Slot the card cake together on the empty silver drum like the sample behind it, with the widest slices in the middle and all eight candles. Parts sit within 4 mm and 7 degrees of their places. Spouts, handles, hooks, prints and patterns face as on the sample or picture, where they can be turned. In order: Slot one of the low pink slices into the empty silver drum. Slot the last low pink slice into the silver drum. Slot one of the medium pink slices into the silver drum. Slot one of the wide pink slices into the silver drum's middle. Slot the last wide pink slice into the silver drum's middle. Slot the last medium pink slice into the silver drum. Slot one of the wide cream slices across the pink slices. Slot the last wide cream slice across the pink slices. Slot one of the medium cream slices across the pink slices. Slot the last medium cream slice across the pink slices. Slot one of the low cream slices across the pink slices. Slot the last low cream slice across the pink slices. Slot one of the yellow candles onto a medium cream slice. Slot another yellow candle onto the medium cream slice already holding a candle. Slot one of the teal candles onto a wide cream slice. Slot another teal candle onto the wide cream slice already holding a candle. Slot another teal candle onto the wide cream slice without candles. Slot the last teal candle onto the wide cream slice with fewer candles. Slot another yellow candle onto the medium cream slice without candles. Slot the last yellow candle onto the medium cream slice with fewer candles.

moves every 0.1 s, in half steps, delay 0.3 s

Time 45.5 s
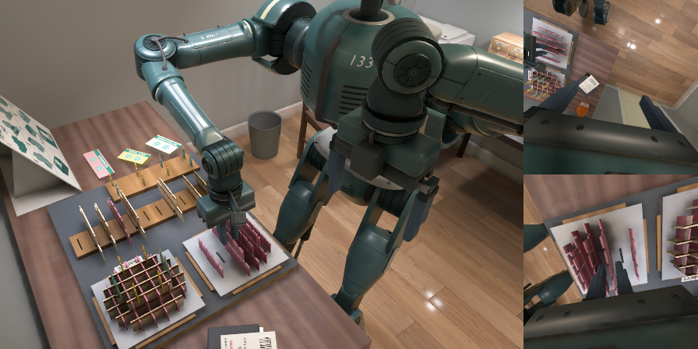C539 R483675406501600500417501444018e443598466 L535600352500600499569499427110e607569352

R495434504
R478438507
R461454513
R437476519
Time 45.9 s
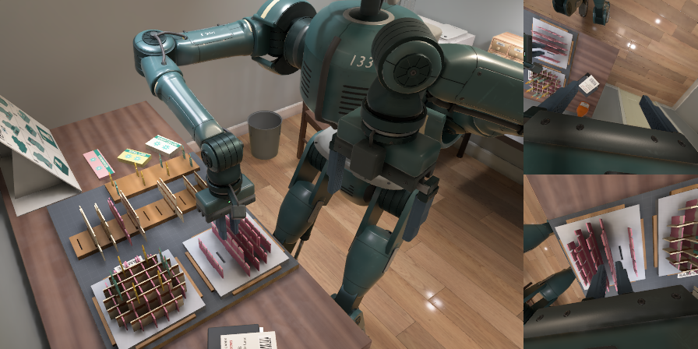C539 R483670406501600500417501444018e443595467 L535600352500600499569499427110e607569352

R414492525
R402502529
R399506530
R399506530
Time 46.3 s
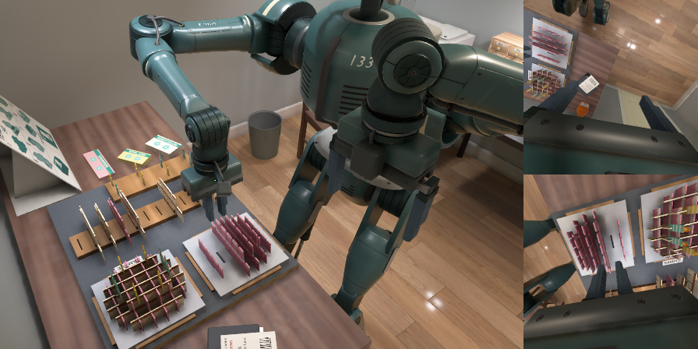C539 R474659408501600500417501444018e440590474 L535600352500600499569499427110e607569352

R399506530501500503500e489500550
R398504531e493496541
R399502530
R399504530
